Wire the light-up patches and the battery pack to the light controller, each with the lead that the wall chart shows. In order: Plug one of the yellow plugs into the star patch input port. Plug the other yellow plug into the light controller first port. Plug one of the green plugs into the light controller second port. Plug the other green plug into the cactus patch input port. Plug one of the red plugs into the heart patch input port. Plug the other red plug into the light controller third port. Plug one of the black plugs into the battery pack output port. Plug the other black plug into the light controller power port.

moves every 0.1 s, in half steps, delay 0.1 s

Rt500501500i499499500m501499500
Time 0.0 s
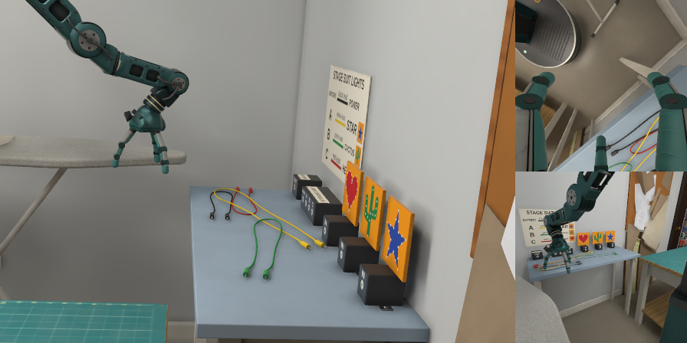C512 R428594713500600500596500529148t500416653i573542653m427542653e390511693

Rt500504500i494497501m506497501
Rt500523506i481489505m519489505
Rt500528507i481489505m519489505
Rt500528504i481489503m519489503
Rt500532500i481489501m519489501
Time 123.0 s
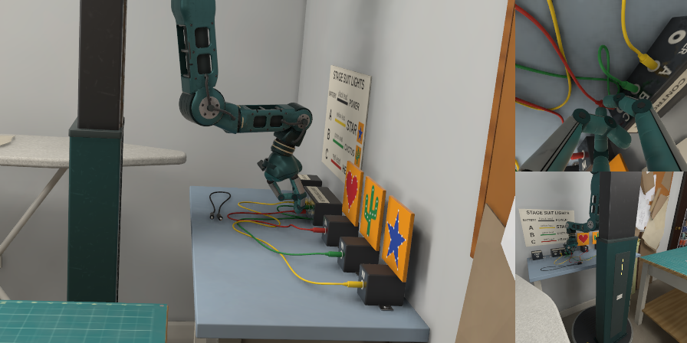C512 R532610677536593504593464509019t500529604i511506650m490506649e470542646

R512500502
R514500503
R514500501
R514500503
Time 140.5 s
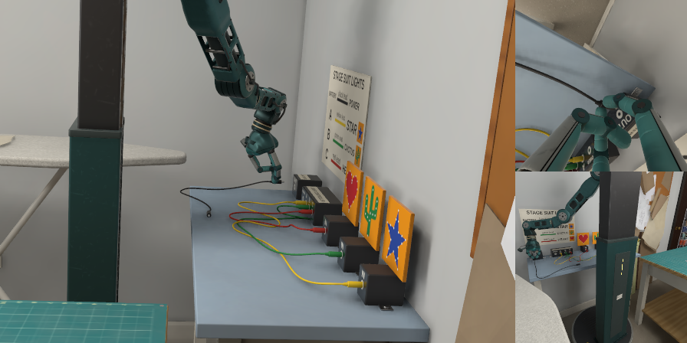C512 R520608751536593503593464510018t500529604i510506649m490506650e488529694

hold
hold
hold
hold
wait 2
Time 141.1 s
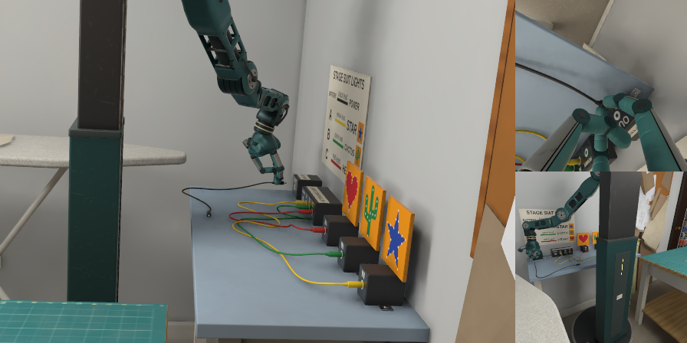C512 R521609751536593503593464510018t500529604i510506649m490506650e489528695

R501500494
R504502489
R509504483500498502500
R514504480
R514504480500498502500
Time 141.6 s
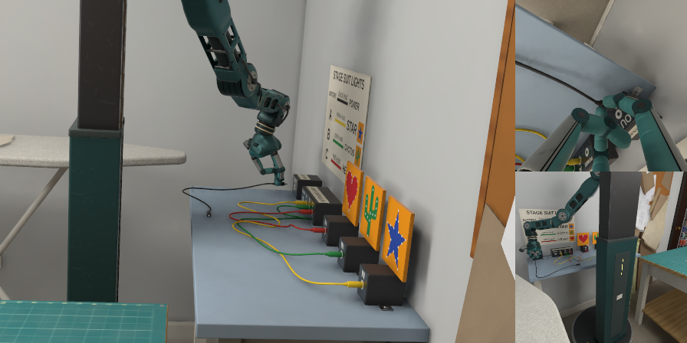C512 R522609749535594504593465511018t500529604i510506649m490506650e489530693

R513504484
R512502490
R511502494
R509500498
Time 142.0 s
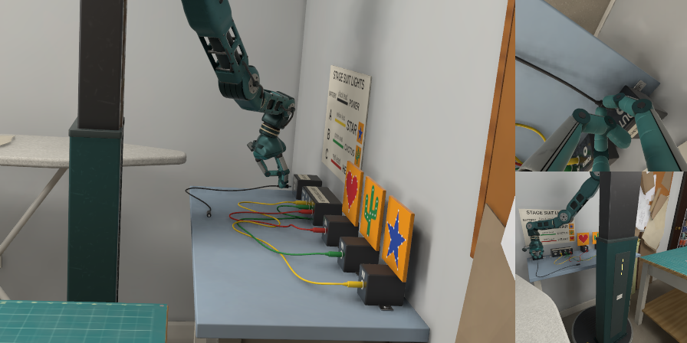C512 R525610746534594504593466511018t500528604i510506649m490506650e490531691

R506500501
hold
hold
hold
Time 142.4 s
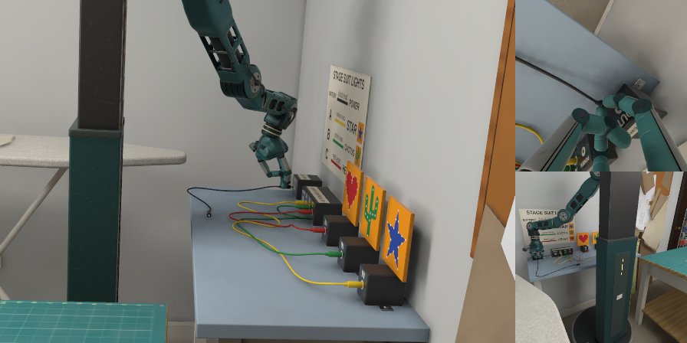C512 R526610746534594504593466511018t500529604i510506649m490506650e491530691

hold
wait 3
R502498498
R504498499
R510500500
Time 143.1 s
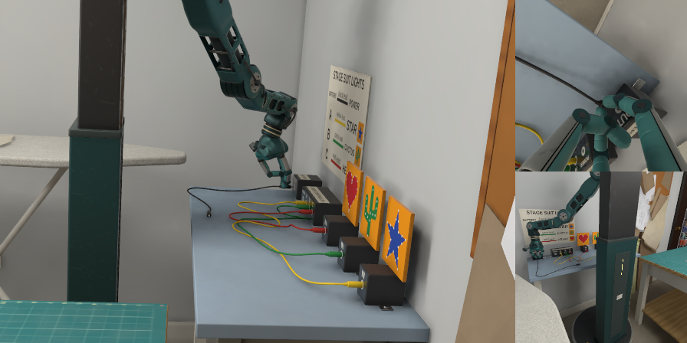C512 R526610746534594504593466511018t500529604i510506649m490506650e491530691

R512500500
R514498501
R516498501500500500500
R516498501
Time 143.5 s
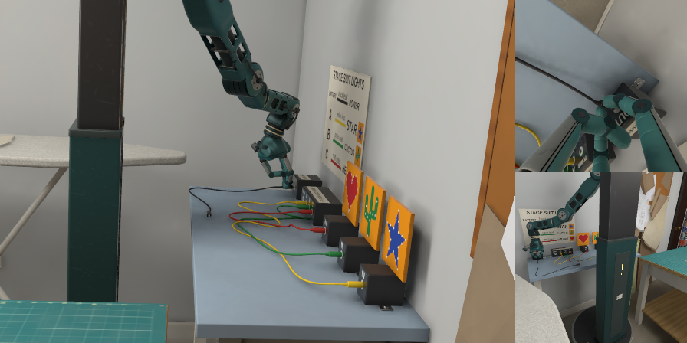C512 R528610746534594504593466512018t500529604i510506649m490506649e492529692

hold
R508498501
R504498501
R502498500
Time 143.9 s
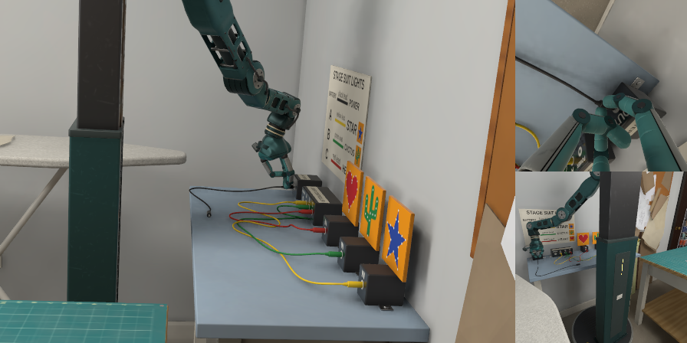C512 R528610746533594504593466512018t500528604i510506649m490506649e493528693

hold
hold
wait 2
Rt500501501i508504499m492504499
Rt500501502
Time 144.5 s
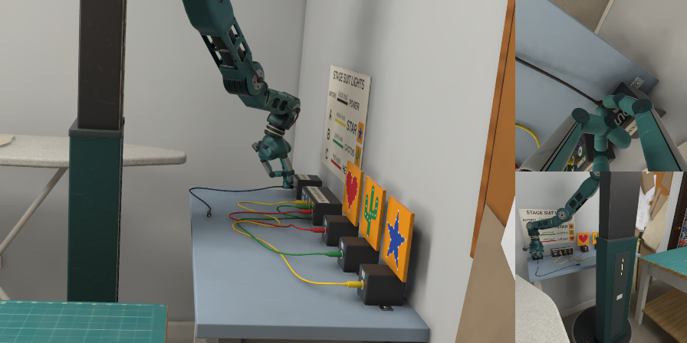C512 R528610746534594504593466512018t500529604i510506649m490506649e493528692

Ri508504499m492504499
Ri506503502m494503502
Rt500500498i500500503m499500503
Rt500499498i497498503m503498503
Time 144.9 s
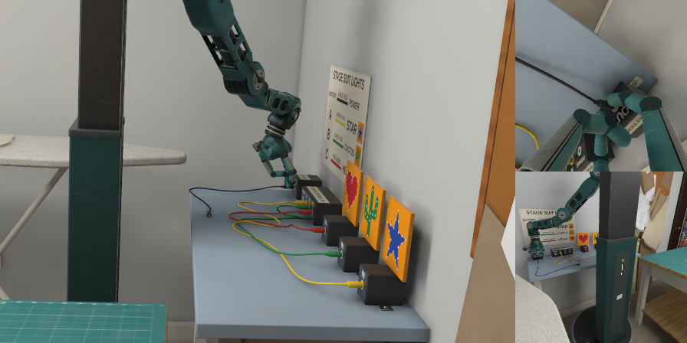C512 R529610746534594504593466512031t500529606i518510648m482510648e493528692

Ri497498502m503498502
Ri498499502
Rm501499501
Rt500501501
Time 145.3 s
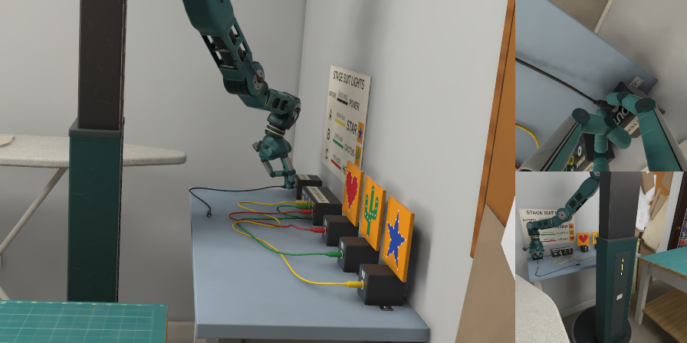C512 R529610746534594504593466512027t500529604i516509652m484509652e493528692

hold
Rt500501502
hold
R496500499
R490500498500500498500
R484502499501502496500
R482502501501502494500
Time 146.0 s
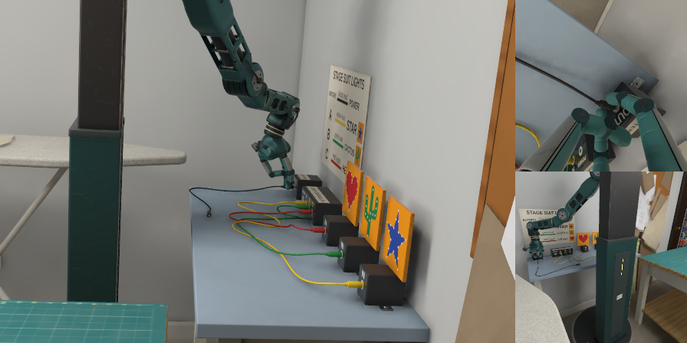C512 R528610745534594504593465512027t500530606i516509653m485509652e492529691

R484502499
R490500498
R496500499
hold
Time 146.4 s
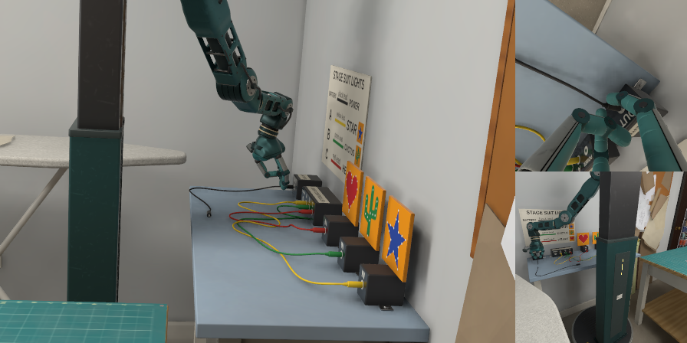C512 R525610745537593504592463511027t500530607i516509653m485509652e489532689

hold
hold
hold
hold
Ri492495500m509495499
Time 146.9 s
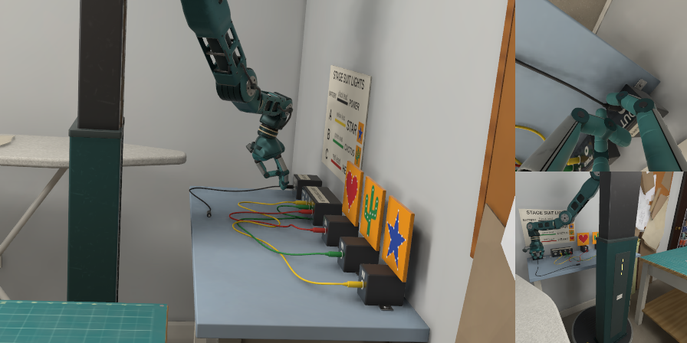C512 R524610745537593504592463511027t500530607i516509653m485509652e489532689

Ri484491491m516491491
Ri484491490m516491490
Ri484491489m516491489
Ri485491489m515491489
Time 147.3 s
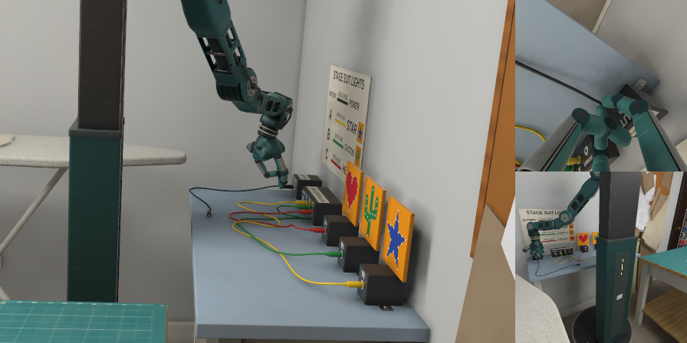C512 R525610745537593504592463511016t500530606i509505650m492504649e489532689

Rm515491489
Rt500499498
hold
hold
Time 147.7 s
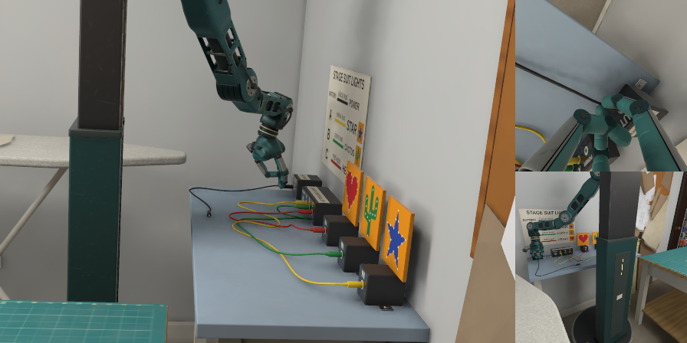C512 R525610745537593504592463511015t500529605i509505650m493504649e489532689

R504500501
R512500502
R518498501
R524498502502502498500
R529498506t500501502
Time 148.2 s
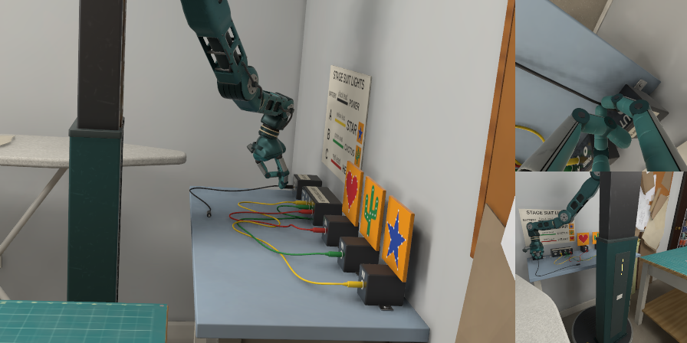C512 R525610745536593503593464511014t500529605i508505650m493504649e490531690

R533498506
R532498504
R528498503t500499498
R530498504
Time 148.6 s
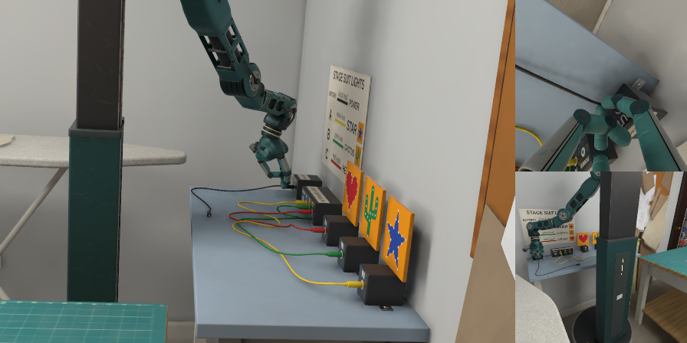C512 R527610746536593504593464511015t500530607i508505649m493504648e492529692

hold
hold
hold
R522498502
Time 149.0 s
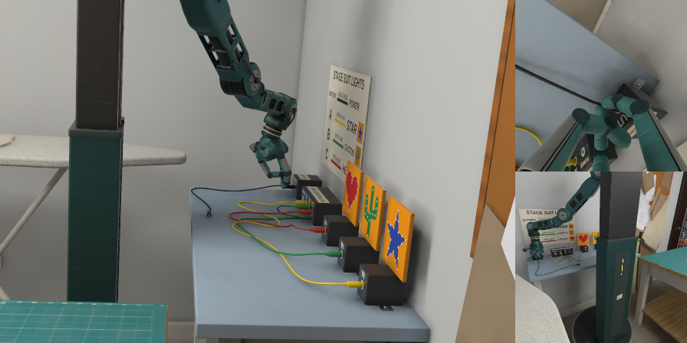C512 R527610746535593504593464511014t500529604i508505649m493504648e492529692

R514498501
R506498501
R500498500
R498498500
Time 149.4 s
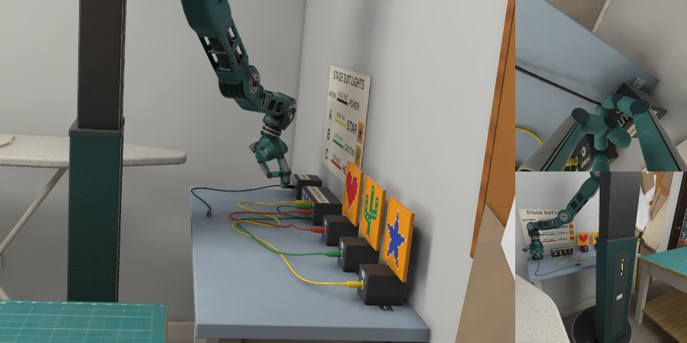C512 R526610746536593504593463510014t500528604i509505649m493504648e491531690

R496498499500500498500t500500499
hold
R496500501
hold
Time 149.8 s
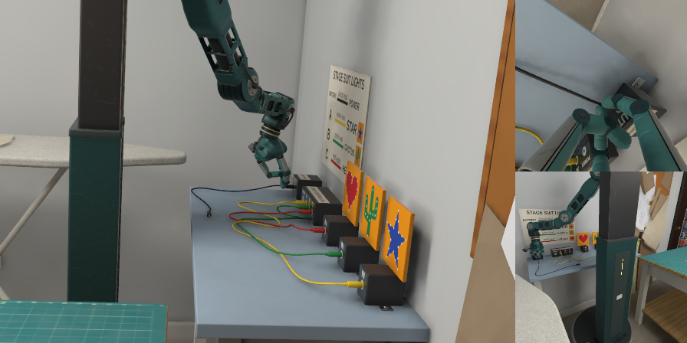C512 R526610745537593504592462510014t500529603i509505650m493504648e489532689

Rt500500501
hold
hold
R496500499t500501502i508504499m492504499
R498500500
